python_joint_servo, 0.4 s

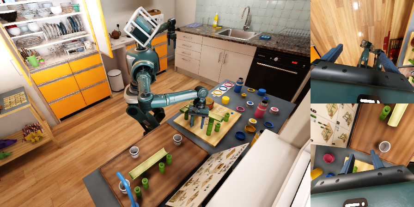R joints 95 90 -94 102 -105 99 -61, 350 -552 208, -8 -28 -96, -95 31 -1, 47. L joints 146 80 -110 119 -63 115 -116, 302 359 388, 1 0 -100, 34 -94 1, 110. Torso joints 366. Base. Camera 131 -1189 896, -2 79 -62, 100 -3 -6
right.servo_j([1.662, 1.570, -1.641, 1.787, -1.827, 1.731, -1.065])
right.gripper.move(0.047)
left.servo_j([2.551, 1.396, -1.919, 2.078, -1.102, 2.014, -2.031])
left.gripper.move(0.110)
torso.move(0.366)
base.move(0.000, 0.000, 0.000)

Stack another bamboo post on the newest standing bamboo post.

right.servo_j([1.653, 1.882, -1.732, 1.936, -1.957, 1.546, -1.409])
left.servo_j([2.555, 1.393, -1.919, 2.075, -1.099, 2.017, -2.032])
torso.move(0.364)
